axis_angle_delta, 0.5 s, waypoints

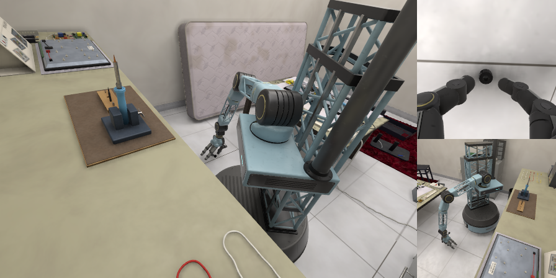R 201 -634 42, 3 2 -100, 79 61 4, 36, tips 0 -30 176, 30 125 157, 0 29 178, -30 125 157. Camera 323 682 1209, -3 -79 -61, -99 -5 10

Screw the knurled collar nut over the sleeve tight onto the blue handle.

position: 0.0 0.1 -1.4; rotation: -0.98 -0.19 -0.06 0.3; gripper: 3.6; thumb: 0.0 0.0 0.0; index: 0.0 0.0 0.1; middle: 0.0 0.0 0.0; ring: 0.0 0.0 0.0
